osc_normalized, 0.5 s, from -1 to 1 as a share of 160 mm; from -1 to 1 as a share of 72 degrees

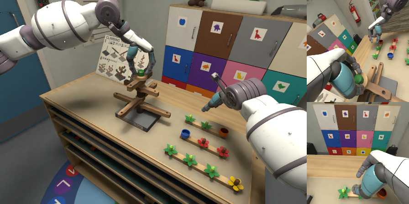R 898 -243 153, 14 48 -87, 96 -29 -1, 13, tips 21 35 153, 23 81 155, 9 55 93. L 820 71 275, -1 0 -100, -73 68 1, 34, tips 22 -30 153, 34 -84 154, 9 -85 155. Base. Camera 277 -255 572, 73 34 -59, 46 -88 7

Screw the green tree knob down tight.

[0.000, 0.000, 0.000, 0.000, 0.000, 0.000, 0.79, 0.000, 0.000, 0.000, 0.000, 0.000, 0.000, 0.000, 0.000, 0.000, 0.001, 0.006, -0.002, 0.003, 0.002, 0.679, 0.41, 0.002, 0.000, 0.006, 0.000, 0.000, 0.000, 0.000, 0.000, 0.000, 0.000, 0.000, 0.000]
